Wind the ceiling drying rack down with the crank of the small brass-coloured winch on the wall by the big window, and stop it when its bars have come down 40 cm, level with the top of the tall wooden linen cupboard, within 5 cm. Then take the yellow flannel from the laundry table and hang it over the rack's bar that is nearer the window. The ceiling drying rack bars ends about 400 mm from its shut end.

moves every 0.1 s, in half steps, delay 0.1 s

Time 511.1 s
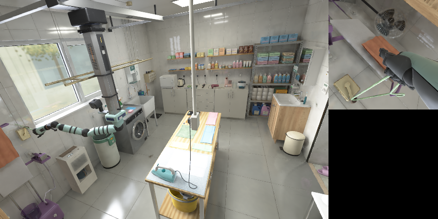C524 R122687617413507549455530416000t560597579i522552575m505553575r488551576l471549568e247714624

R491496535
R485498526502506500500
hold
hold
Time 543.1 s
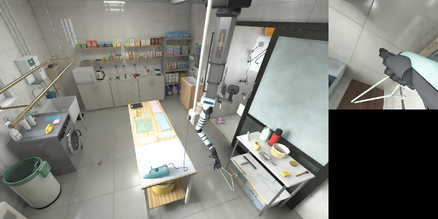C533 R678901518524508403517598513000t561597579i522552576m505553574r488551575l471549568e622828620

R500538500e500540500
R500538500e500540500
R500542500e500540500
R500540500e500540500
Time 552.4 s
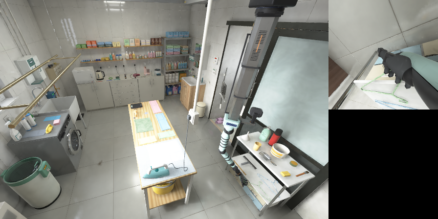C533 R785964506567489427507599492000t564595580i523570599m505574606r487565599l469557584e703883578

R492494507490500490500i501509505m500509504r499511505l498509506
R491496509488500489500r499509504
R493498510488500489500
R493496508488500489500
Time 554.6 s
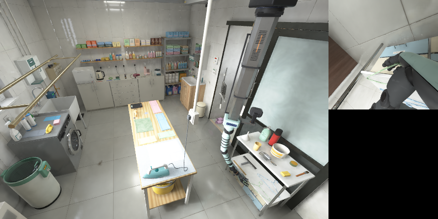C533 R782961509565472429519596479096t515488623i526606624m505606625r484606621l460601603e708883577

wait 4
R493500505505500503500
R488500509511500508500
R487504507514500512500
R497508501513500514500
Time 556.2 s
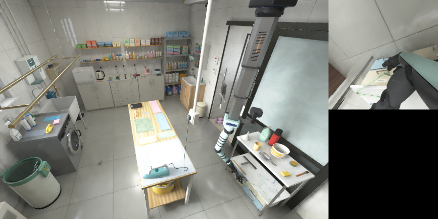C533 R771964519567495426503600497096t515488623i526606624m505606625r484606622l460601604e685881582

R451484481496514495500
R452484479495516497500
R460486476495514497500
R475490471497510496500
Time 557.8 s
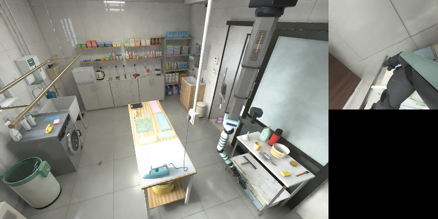C533 R772959498555489417506599491096t515488623i526606624m505606625r484606622l460601604e698883581

R523500524
R522500523
R523500524
R523500524
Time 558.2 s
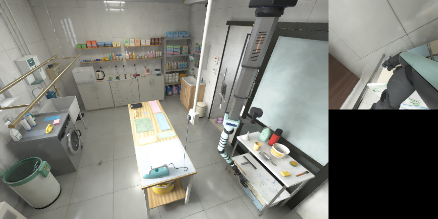C533 R778959503555489417506599491096t515488623i526606624m505606625r484606622l460601604e700883579

R522500523
R522500523
R515498515
hold
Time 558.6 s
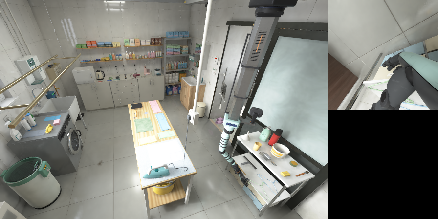C533 R783959508555489417506599491096t515488623i526606624m505606625r484606622l460601604e703883579

R486498492
R469492486
R447474480
R434458483
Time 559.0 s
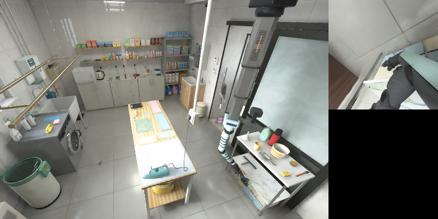C533 R779957506555489417506599491096t515488623i526606624m505606625r484606622l460601604e695883581

R453468490
R483488498
hold
R505500498
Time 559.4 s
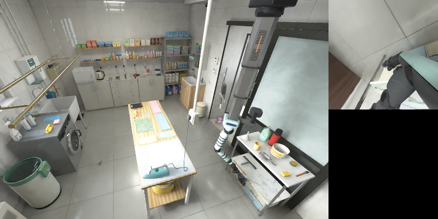C533 R770952505555489417506599491096t515488622i526606624m505606625r484606622l460601604e688882585

hold
hold
R500500500
R500502500
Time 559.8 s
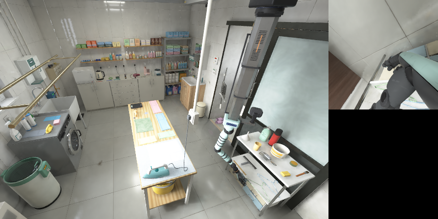C533 R771952505555489417506599491096t515488622i526606624m505606625r484606622l460601604e688882584

hold
hold
hold
hold
hold
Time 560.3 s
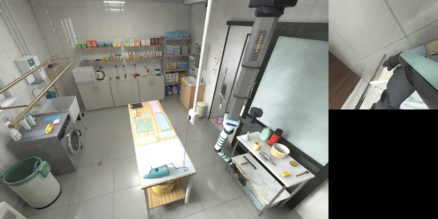C533 R770952505555489417506599491096t515488622i526606624m505606625r484606622l460601604e689882584

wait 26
B494500500
B483500500
B471499500
R488502505 B461499500
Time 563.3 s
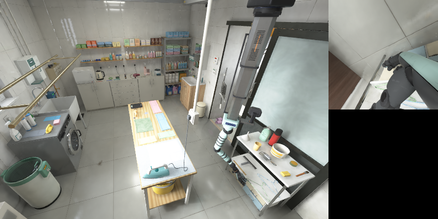C533 R765952507555489417506599491096t515488622i526606624m505606625r484606622l460601604e682882587

B452499501
B445498501
B440498500
B437499500
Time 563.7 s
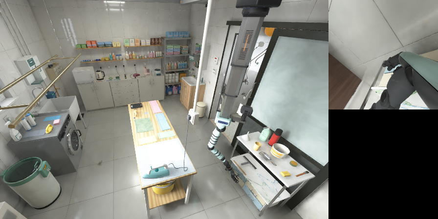C533 R743952517555489417506599491096t515488622i526606624m505606625r484606622l460601604e661882597

B436499501
B438498501
B441498500
B447499500
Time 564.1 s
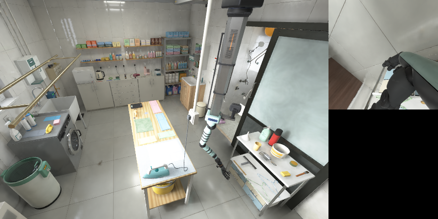C533 R717952529556489418506599491096t515488622i526606624m505606625r484606622l460601604e635882609

B455499500
B465499500
B475499500
B486500500
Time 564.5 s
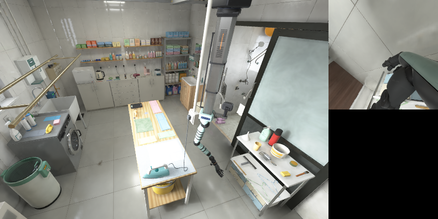C533 R702952536556489418506599491096t515488622i526606624m505606625r484606622l460601604e620882615

hold
hold
hold
hold
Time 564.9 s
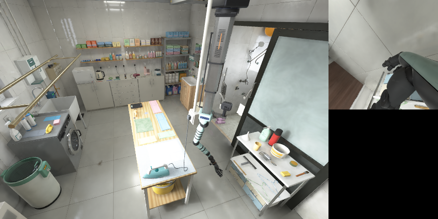C533 R702952536556489418506599491096t515488622i526606624m505606625r484606622l460601604e619882616

hold
hold
hold
hold
hold
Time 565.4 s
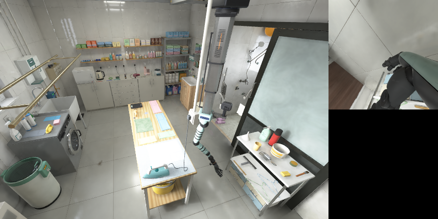C533 R701952536556489418506599491096t515488622i526606624m505606625r484606622l460601604e619882616

hold
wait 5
R500494500
R500486500e500486500
R500476500e503472499
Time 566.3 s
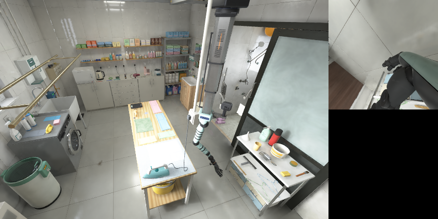C533 R701951536556489418506599491096t515488622i526606624m505606625r484606622l460601604e619881616

R500468500e503464499
R500462500e500462500
R500454500e495460502
R500450500e494460503
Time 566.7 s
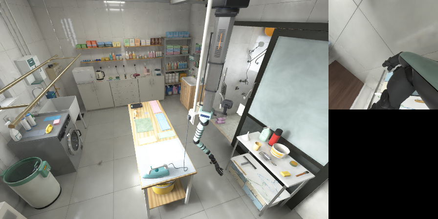C533 R701942536556489418506599491096t515488622i526606624m505606625r484606622l460601604e619872616

R500456500e497460501
R500458500e500460500
R500462500e503460499
R500462500e503460499
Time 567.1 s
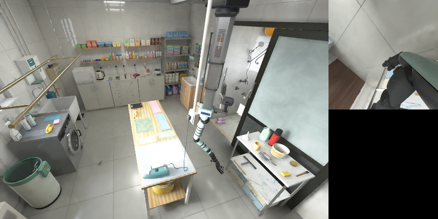C533 R701932536556489418506599491096t515488622i526606624m505606625r484606622l460601604e618863616

R500458500e500460500
R501460498e500460500
R500460500e500460500
R500460500e500460500
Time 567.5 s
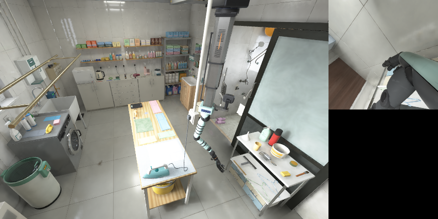C533 R701923536556489418506599491096t515488622i526606624m505606625r484606622l460601604e618854616

R500460500e500460500
R500462500e500460500
R500460500e500460500
R500460500e501460498
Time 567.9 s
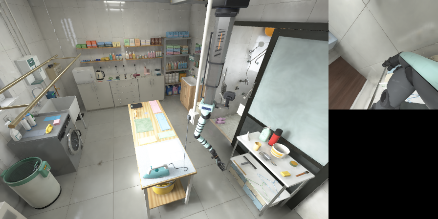C533 R701913536556489418506599491096t515488622i526606624m505606625r484606622l460601604e618845617

R500460500e501460498
R500460500e500460500
R500462500e500460500
R500460500e500460500
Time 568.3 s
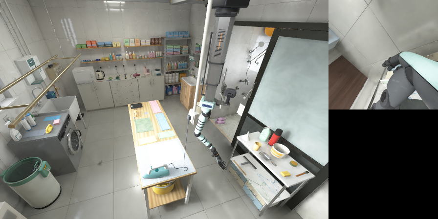C533 R701905536556489418506599491096t515488622i526606624m505606625r484606622l460601604e618836616

R500458500e500460500
R500458500e500460500
R500462500e503460499
R500462500e503460499
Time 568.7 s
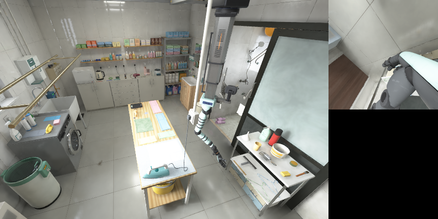C533 R701895536556489418506599491096t515488622i526606624m505606625r484606622l460601604e618827616

R500466500e504460497
R500474500e508464498
R500482500e505476498
R500492500
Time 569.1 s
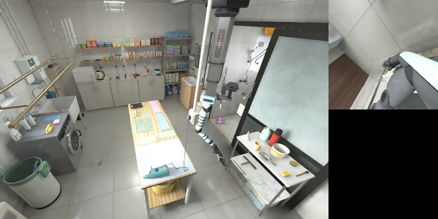C533 R702890536556489418506599491096t515488622i526606624m505606625r484606622l460601604e619820616

hold
hold
hold
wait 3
R500494500
